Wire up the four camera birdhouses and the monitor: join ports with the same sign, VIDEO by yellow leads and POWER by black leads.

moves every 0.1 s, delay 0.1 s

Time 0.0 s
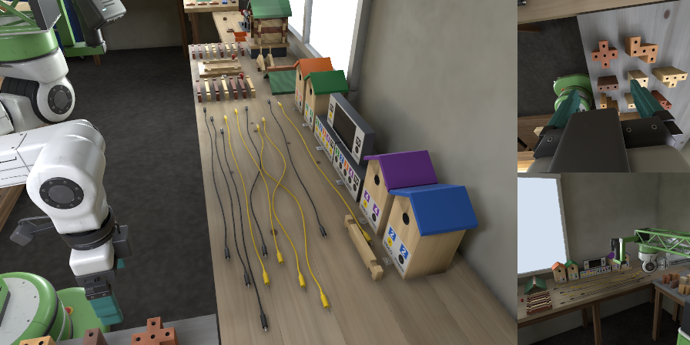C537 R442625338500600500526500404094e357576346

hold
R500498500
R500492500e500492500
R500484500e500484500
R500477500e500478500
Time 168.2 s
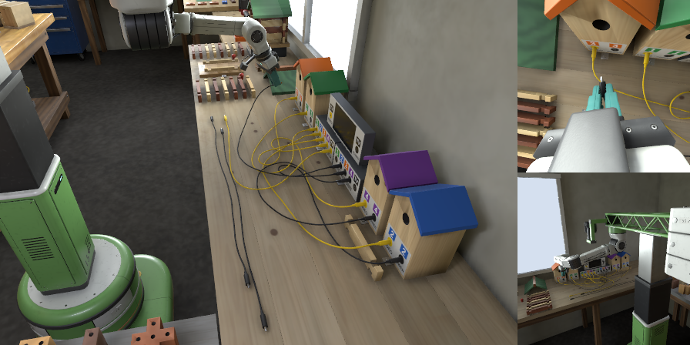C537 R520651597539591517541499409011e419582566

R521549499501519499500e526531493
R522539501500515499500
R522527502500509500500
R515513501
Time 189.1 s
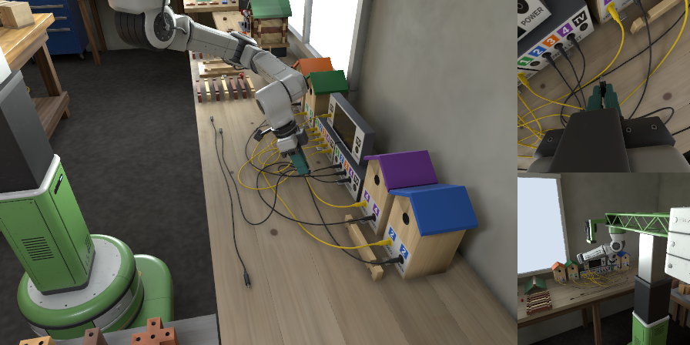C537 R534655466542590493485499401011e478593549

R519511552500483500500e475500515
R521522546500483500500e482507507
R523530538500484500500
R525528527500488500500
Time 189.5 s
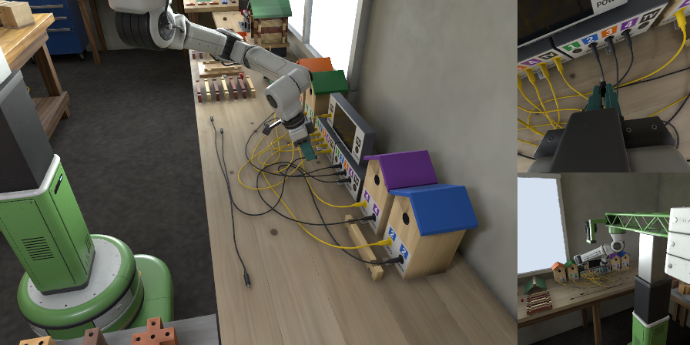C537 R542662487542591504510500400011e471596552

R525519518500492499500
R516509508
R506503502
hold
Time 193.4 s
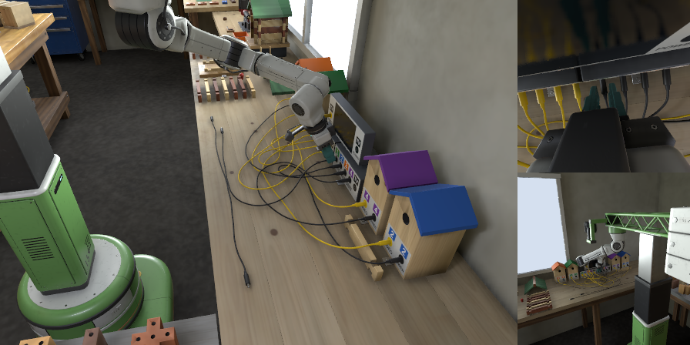C537 R556664494542590509522500402021e476596549

R484453500499487501500e502483507
R478452504500483501500e500485507
R471456509500482500500e494486510
R464465517500482500500
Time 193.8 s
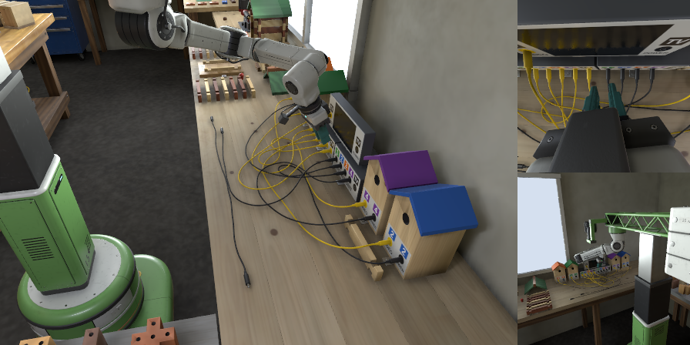C537 R547645496539590518542499409021e475589553

R458476525500482501500
R455487531500482501500
R454496534500482500500e459500516
R454500535500482500500
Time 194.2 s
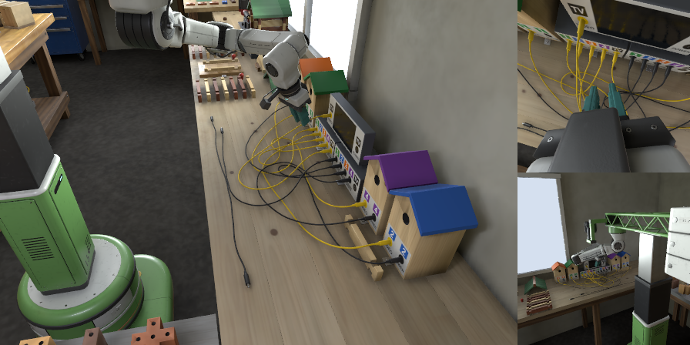C537 R529638508533590527564499423021e461589560

R455501535500482501500
R454501534500482501500e454492513
R454500534500482501500e455482513
R454500535500482501500e451484509
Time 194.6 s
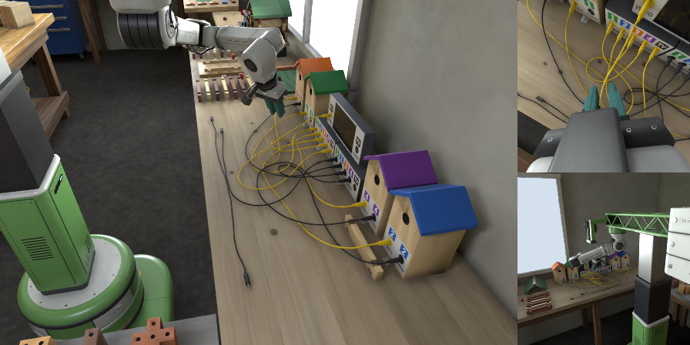C537 R510639522525591534581499442021e441585565

R454500534500482500500e445491504
R454500534500482500500
R454500534500482501500
R454501533500482501500
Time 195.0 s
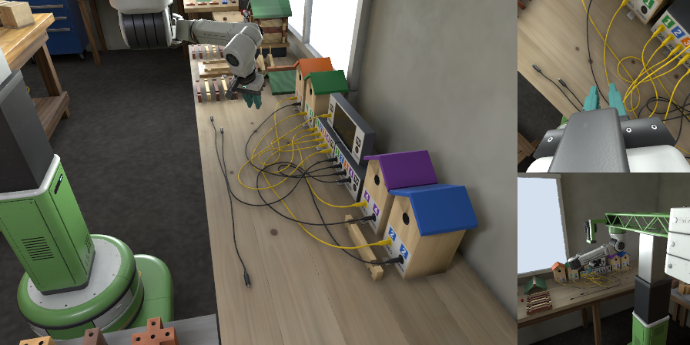C537 R491639537515591539594499465021e417583565

R454504533500482500500e443492487
R457511532500482500500
R460521529500482501500
R466532524500482501500
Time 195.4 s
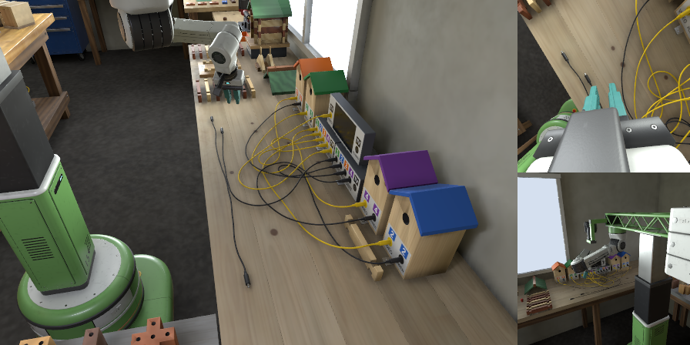C537 R472644550504591542600500491021e394582558

R473542518500483500500
R481545513500485500500e488524484
R486542509500487500500e495521488
R492530505500491500500
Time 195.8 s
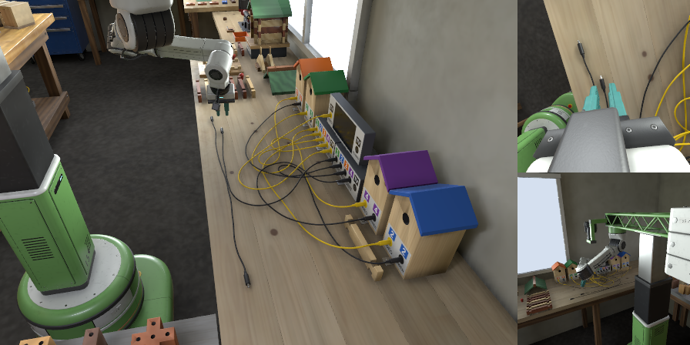C537 R463661556495591541599500513021e387591552

R496514502
hold
hold
hold
hold
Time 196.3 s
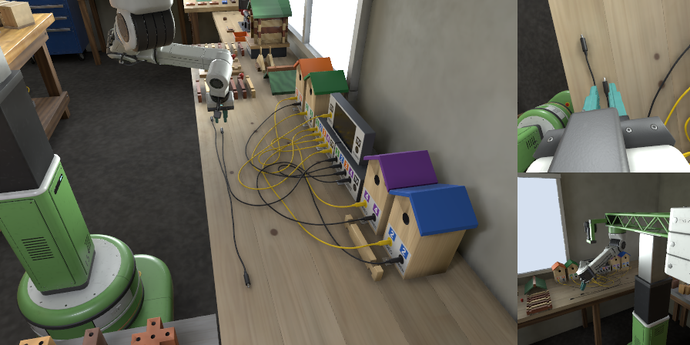C537 R462665557493591541599500517021e387593550

R501510499500501500496
R501520499
R501524499
R501521500
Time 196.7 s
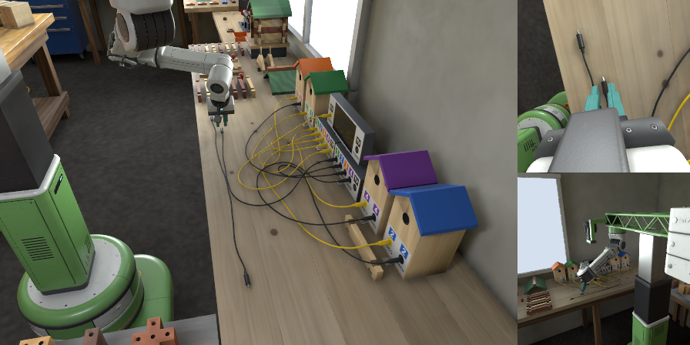C537 R463672557493591541599500516017e388596549

R500517500
R500513500
R500507499
hold
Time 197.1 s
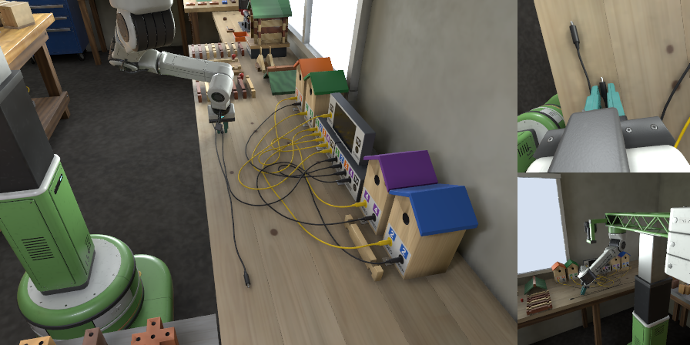C537 R463677557493591541599500516017e389599548

hold
R500500500500500500483
hold
hold
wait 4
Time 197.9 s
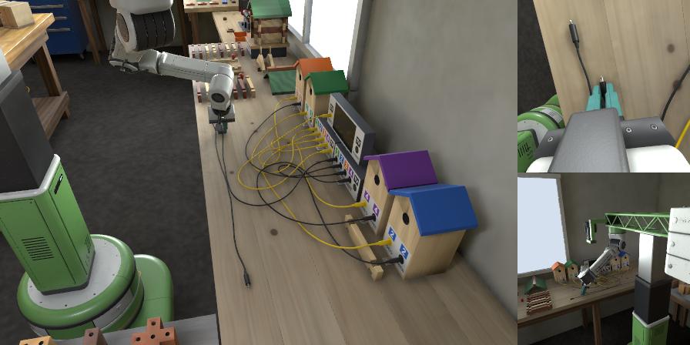C537 R463677557493591541599500516011e389599548

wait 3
R500501501
hold
hold
R503486501500504500500e500488507
R506472501500509500500
R510465501500514500500
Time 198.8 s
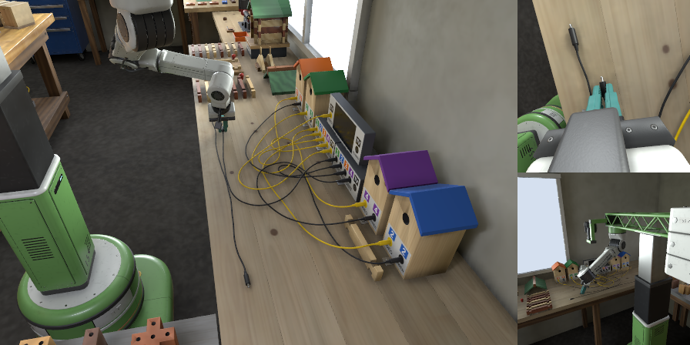C537 R464672557496591542600500510010e389594550

R514466501500517500500
R520470502500519500500
R525474502500519500500e512475516
R530480502500519500500e518479516
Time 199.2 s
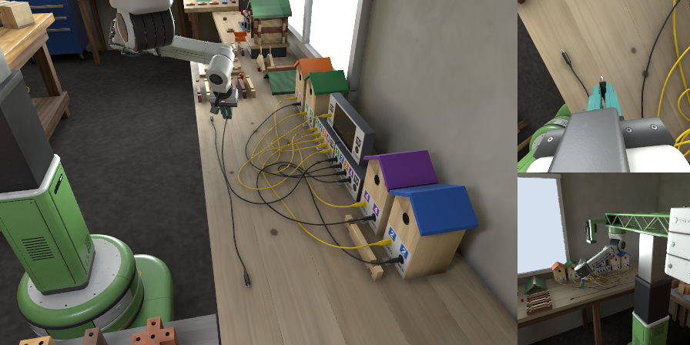C537 R472659558507591541599500484010e391584556

R534485502500519500500e521483515
R536492502500519499500e524487513
R537496502500519499500e523490512
R537498502500519500500
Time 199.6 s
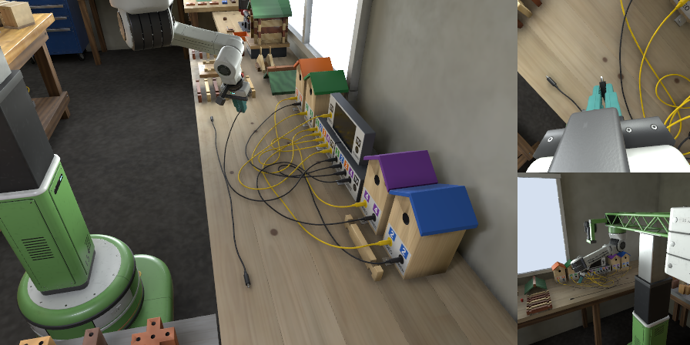C537 R487655559518591538590500457010e401578562

R537499502500519500500
R537500502500520499500
R537500502500520499500
R537501502501519499500e526493507
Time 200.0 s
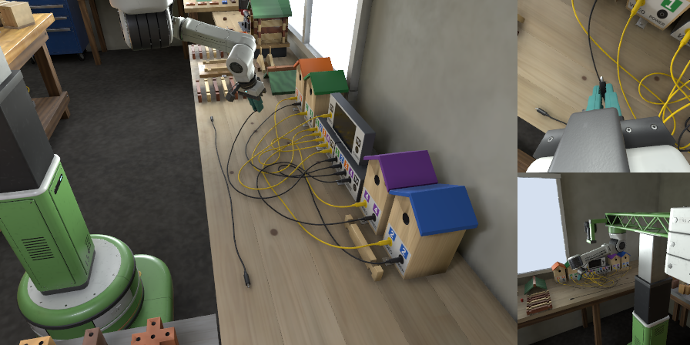C537 R502655560528591531575500433010e411576566

R537502502500519500500e528492507
R536505501500519500500e527496505
R535508502500519499500e526499503
R533512501500519499500
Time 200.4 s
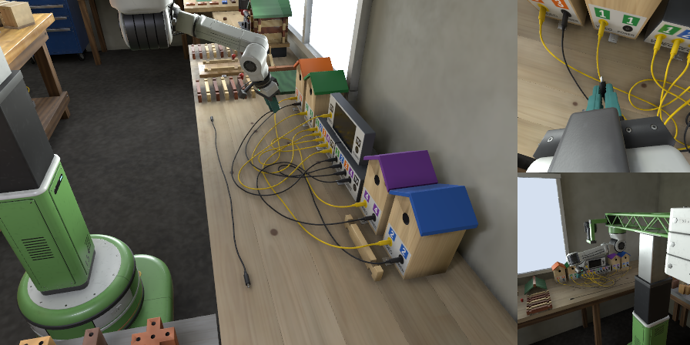C537 R518657560536591523553500416010e423574568

R531516502500519500500
R529521501500519500500
R527522501500518499500
R526519502500515499500
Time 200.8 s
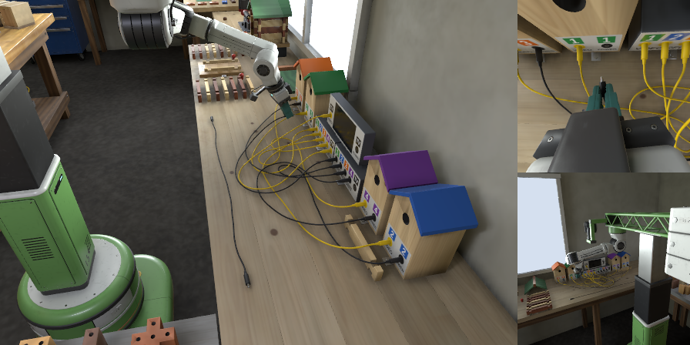C537 R531665561541591512529499404010e433577568

R525512503500510500500e524508497
R516506502500505500500e518503498
hold
hold
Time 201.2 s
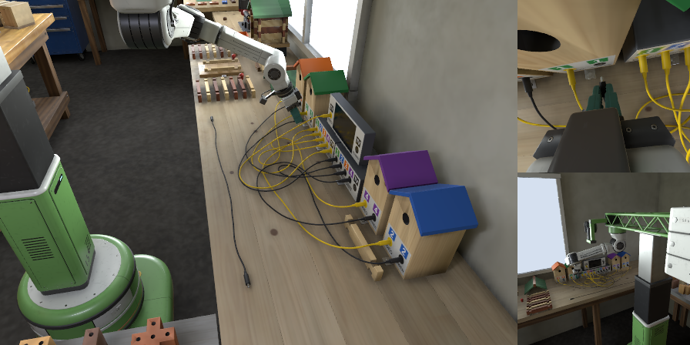C537 R538669562542590508519499402010e440579567

hold
hold
R500499500
hold
R500499500
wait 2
R508499501
R515499502500501501500
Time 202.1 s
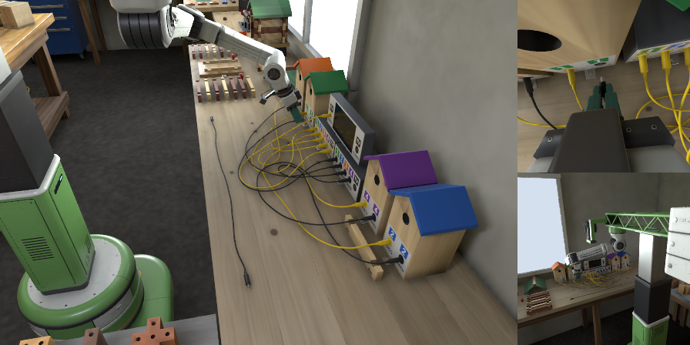C537 R538669562542590508520499402010e440579567

R516500502
R512500502
R509499502
R510499502
